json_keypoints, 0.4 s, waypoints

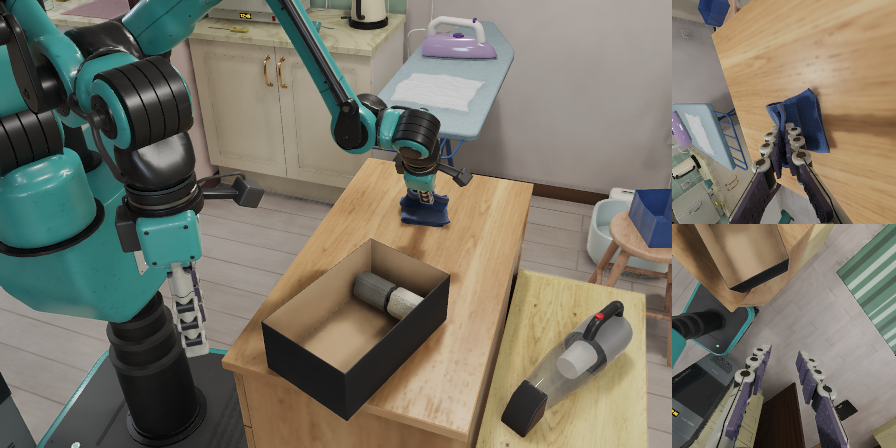R 400 -420 257, 0 0 -100, 43 -90 0, 39. L 603 202 55, 6 58 -81, -9 -81 -58, 5. Camera 670 -848 715, -20 80 -57, 98 22 -4
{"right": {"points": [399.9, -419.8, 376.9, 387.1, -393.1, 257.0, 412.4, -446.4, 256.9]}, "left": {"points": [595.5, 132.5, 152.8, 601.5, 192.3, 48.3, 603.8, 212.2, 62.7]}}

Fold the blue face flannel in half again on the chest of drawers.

{"right": {"points": [400.2, -420.2, 376.5, 387.5, -394.0, 256.4, 413.3, -447.0, 256.6]}, "left": {"points": [591.8, 94.6, 119.4, 602.1, 176.2, 31.4, 604.1, 189.5, 46.3]}}
